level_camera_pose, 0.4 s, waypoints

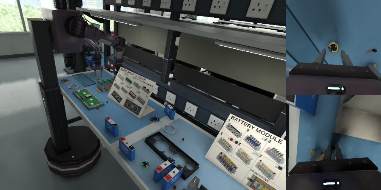R -168 726 1465, 7 100 -3, -45 0 -89, 12. L -421 708 1648, 0 100 0, 98 0 18, 50. Base. Camera 764, 4 48 88, 100 -9 0
R458681616507600497455500411012 L395677662500600500598500518050 B500500500

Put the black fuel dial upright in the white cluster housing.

R458681616500600500455500411000 L395677662500600500598500519050
